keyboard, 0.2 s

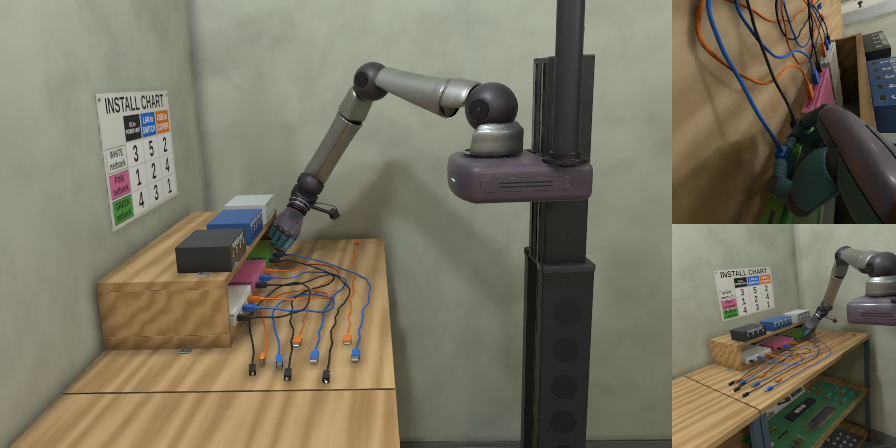R -183 461 1647, -55 84 -2, 3 -1 -100, 3, tips 21 36 105, 18 61 107, 7 45 63, -10 43 56, -22 41 51. Base. Camera 496, -1 22 97, 100 5 0

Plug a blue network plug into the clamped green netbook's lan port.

> a1 x3
